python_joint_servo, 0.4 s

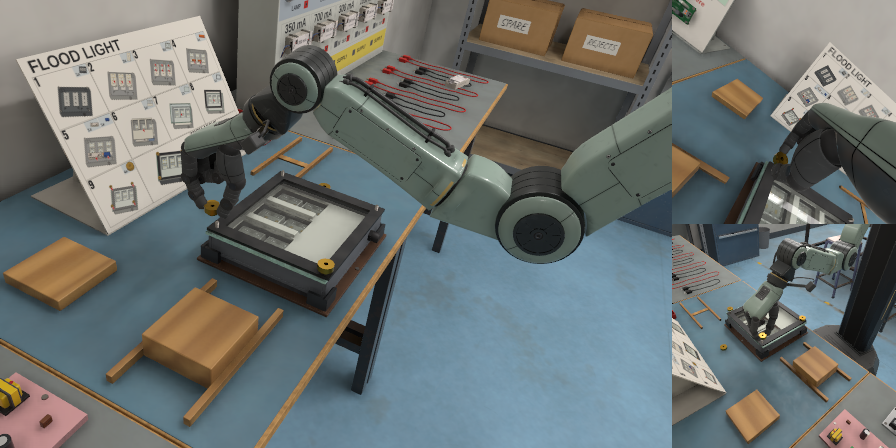R joints -17 28 84 -4 -75 6, 731 202 108, 1 0 -100, 98 18 1, 8, tips 19 38 148, 21 77 150, 9 53 76, -13 51 68. Torso joints 631. Base. Camera 215 692 576, 42 -71 -57, -80 -58 13
arm.servo_j([-0.293, 0.493, 1.475, -0.070, -1.317, 0.110])
arm.gripper.move(0.008)
arm.move_thumb(0.019, 0.038, 0.148)
arm.move_index(0.021, 0.077, 0.150)
arm.move_middle(0.009, 0.053, 0.076)
arm.move_ring(-0.013, 0.051, 0.068)
torso.move(0.631)
base.move(0.000, 0.000, 0.000)

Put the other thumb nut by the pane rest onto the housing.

arm.servo_j([-0.278, 0.487, 1.482, -0.062, -1.322, 0.095])
arm.gripper.move(0.000)
arm.move_thumb(0.022, 0.052, 0.144)
arm.move_index(0.022, 0.064, 0.146)
